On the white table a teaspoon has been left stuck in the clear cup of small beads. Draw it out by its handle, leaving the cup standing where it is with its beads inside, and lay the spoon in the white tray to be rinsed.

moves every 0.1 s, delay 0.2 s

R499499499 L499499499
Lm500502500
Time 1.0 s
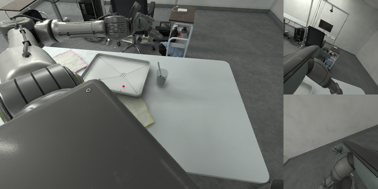C553 R692642212524546585595504470114t518487647i525624648m505625649r485625645l467623622e593616113 L515589419583550524526504403114t518513647i525376648m505376649r485375645l467377622e393568367

Li498500500m500523498r500513501l500503501
Li495500500m500552482r500549492l502526508
Li494500499m502564454r502570465l507563495
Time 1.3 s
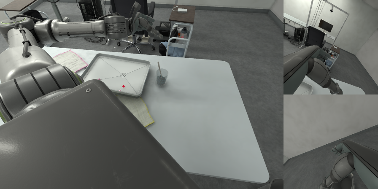C553 R692642212524546585595504470114t518487647i525624648m505625649r485625645l467623622e593616113 L515589419583550524526504403114t518513647i525376648m505377649r485375645l467377622e393568367

Li495500499m503547449r503560437l509572462
Lm502520463r503528444l505546445
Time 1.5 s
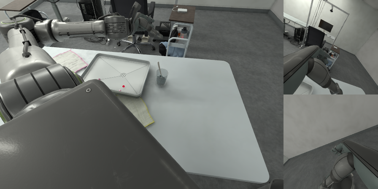C553 R692642212524546585595504470114t518487647i525624648m505625649r485625645l467623622e593616113 L515589419583550524526504403099t518513647i522376648m504415639r485408642l468393628e393568367

Ll502513455
Lm500502492l500498483
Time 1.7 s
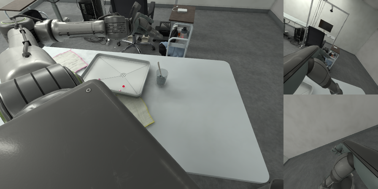C553 R692642212524546585595504470114t518487647i525624648m505625649r485625645l467623622e593616113 L515589419583550524526504403084t518513647i519376648m507446601r488452597l474451604e393568367

Lm500500495r500500498l501500498
Ll501500498
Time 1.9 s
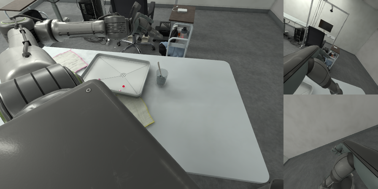C553 R692642212524546585595504470114t518487647i525624648m505625649r485625645l467623622e593616113 L515589419583550524526504403083t518513647i518376647m507448593r488452580l474454575e393568367

hold
hold
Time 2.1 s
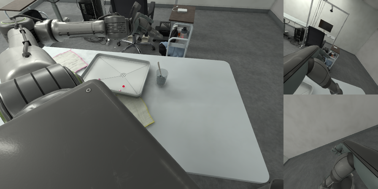C553 R692642212524546585595504470114t518487647i525624648m505625649r485625645l467623622e593616113 L515589419583550524526504403083t518513647i518376647m507448589r488452579l475454573e393568367

L496503498498499501500t500499501i500508502l500500498
L492508495495498502500t500496501i500511502
L485515492491496504500t500492501i500513501
L479521490488495505500t500489501i500511500
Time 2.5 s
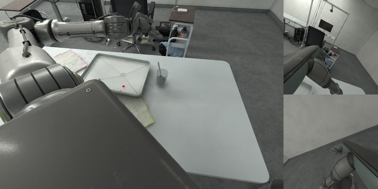C553 R692642212524546585595504470114t518487647i525624648m505625649r485625645l467623622e593616113 L514589419583550524526504403082t518513647i518378648m507448589r488452579l475453572e393568367

L472527488485494506500t500490500i500511500
L468530487483493507500i500510500
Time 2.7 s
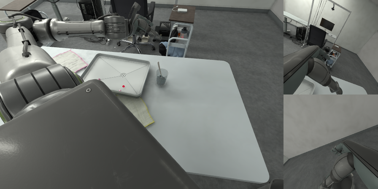C553 R692642212524546585595504470114t518487647i525624648m505625649r485625645l467623622e593616113 L513591418582552524527500404074t518510648i518387649m507448589r488452579l474454571e392566367

L466532486481493508500t500496499i500511500
L467532485481493509500t500494500i500505500
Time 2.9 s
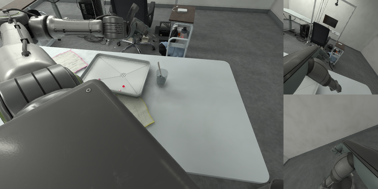C553 R692642212524546585595504470114t518487647i525624648m505625649r485625645l467623622e593616113 L509596416580556522531494405062t518501649i518394649m507448589r488452579l474454571e390561366

L471532485481493509500t500491500i500505500
L475532486481492509500t500489500i500504500
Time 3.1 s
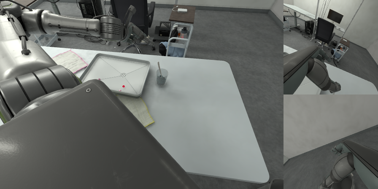C553 R692642212524546585595504470114t518487647i525624648m505625649r485625645l467623622e593616113 L503601414577561519535486407057t518499648i518401649m507448589r488452579l474454571e389553365

R500499500 L483532487482493508500t500489500
L490530488484493507500t500498500i500503500
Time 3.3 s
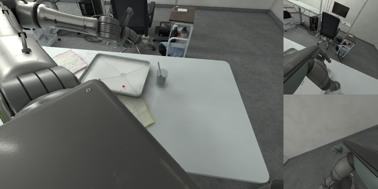C553 R692642212524546585595504470114t518487647i525624648m505625649r485625645l467623622e593616113 L498607412573567515539478411051t518494648i518403649m507448589r488452579l474454571e388547365

L496525490487495506500t500489499i501513498m500500497r500499498l501500498
L500518491490497505500t500499500i500501500m501500500r500499500l501500500
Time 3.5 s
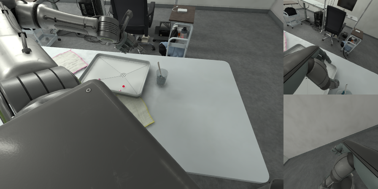C553 R692642212524546585595504470114t518487647i525624648m505625649r485625645l467623622e593616113 L495613409569571512545471415042t518487648i518406649m507448589r488452579l474454571e388549365

L502510494t500496500r500500501
L502505496497499501500i499493501m500500501r500500501l500500501
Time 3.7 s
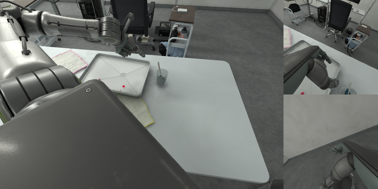C553 R692642212524546585595504470114t518487647i525624648m505625649r485625645l467623622e593616113 L494618408566574508549465420038t518485648i518410649m507448588r488452578l475454570e388558365

hold
hold
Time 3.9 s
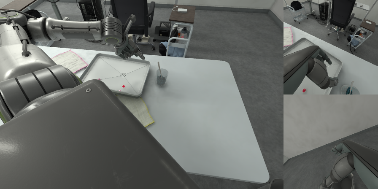C553 R692642212524546585595504470114t518487647i525624648m505625649r485625645l467623622e593616113 L494620406565576505550463422035t518482648i518410649m508448588r488452578l475454570e390564365

L499499500500500500500
hold
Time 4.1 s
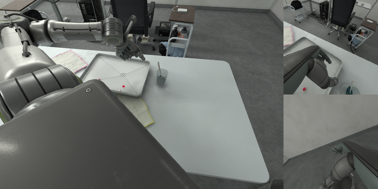C553 R692642212524546585595504470114t518487647i525624648m505625649r485625645l467623622e593616113 L494621406564576505551462422036t518481648i518408649m507448588r488452579l475454571e390566365

L503500499499500499500t500496500i500504500
L510502497497500498500t500492500i500507500
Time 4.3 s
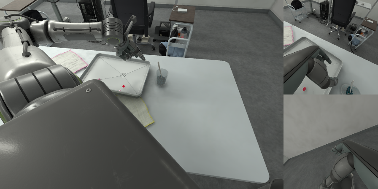C553 R692642212524546585595504470114t518487647i525624648m505625649r485625645l467623622e593616113 L494621406564576505551462423036t518481648i518407649m507448588r488452579l475454571e390566365

L521506496493500496500t500489500i500510500
L532511495488501494500t500488500i500511500
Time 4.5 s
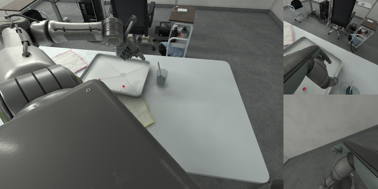C553 R692642212524546585595504470114t518487647i525624648m505625649r485625645l467623622e593616113 L495621406565576504550461423033t518480648i518409649m507448588r488452579l475454571e390566365

L540515494486501493500t500499500i500503500
L543518494487501493500t500489497i501513497m500500498r500500498l500500498
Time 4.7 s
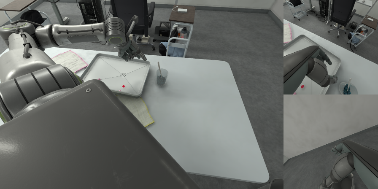C553 R692642212524546585595504470114t518487647i525624648m505625649r485625645l467623622e593616113 L498622405566575501550457424023t518472648i518415649m507448588r488452579l475454571e392572365

L542519495491500495500t499500500i500502500m500500501r500501500l501500500
L537518496495500497500t500497500i500503500m500500501r500500501
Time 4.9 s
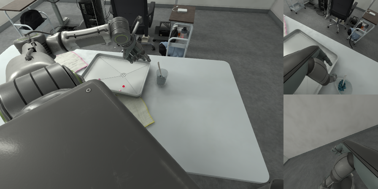C553 R692642212524546585595504470114t518487647i525624648m505625649r485625645l467623622e593616113 L505625404569572495547449428019t518470648i518419649m507448588r488452579l475454571e397582366

L530515498t500503501i499497501r500500501l500500501
L523513499t501490498i501510498m500500498r500499498l500500499
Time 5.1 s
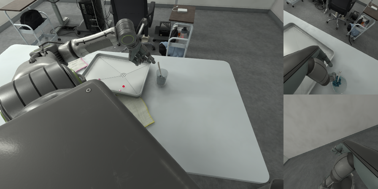C553 R692642212524546585595504470114t518487647i525624648m505625649r485625645l467623622e593616113 L512628403571570491546444431012t518466647i519423649m507448587r488452578l475454570e404593366

L515509500t500500501i499500500m500500501r500500499l500500501
Lt500497500i500502500m500500501l501500500
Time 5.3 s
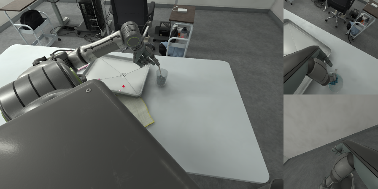C553 R692642212524546585595504470114t518487647i525624648m505625649r485625645l467623622e593616113 L517630403572569490545443431014t518467648i518422649m507448588r488452579l475454571e411602365

Lt499503501i499496501r500500501l500500501
L500500499t500501500
